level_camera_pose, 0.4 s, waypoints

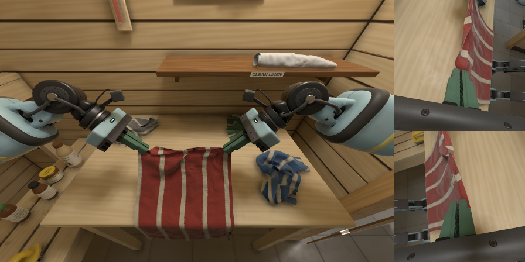R 92 294 252, -67 74 -6, 0 9 100, 3. L -156 294 252, 68 73 -7, -1 -9 -100, 2. Base. Head 0 42. Camera 1262, 0 67 74, 100 0 0
R523573313433574494500509600003 L461573313568573493499491400002 B500500500 E500500

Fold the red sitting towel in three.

R523583322433574497500505600000 L461583322567574496499495400001 E499500
